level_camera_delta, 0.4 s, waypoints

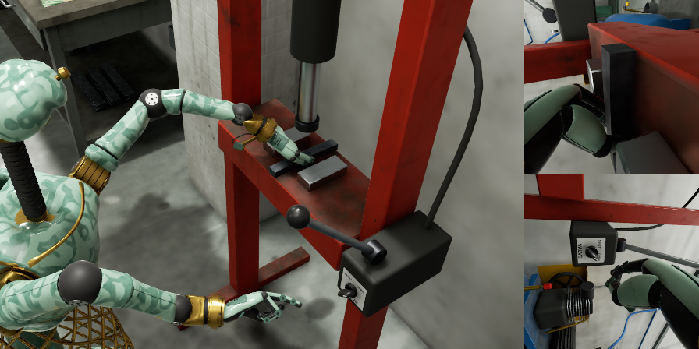R 47 971 615, 77 49 -40, 63 -58 51, 0, tips 27 66 79, 24 92 102, 4 34 53. L 117 969 1108, 64 67 39, -56 5 83, 20, tips 12 -23 104, 16 -55 105, 3 -56 105. Camera 981, 1 68 73, 100 -1 0

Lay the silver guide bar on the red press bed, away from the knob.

R501500501t500500500i500500500m500501501 L484474493500500500485t504474489i501520493m501509497
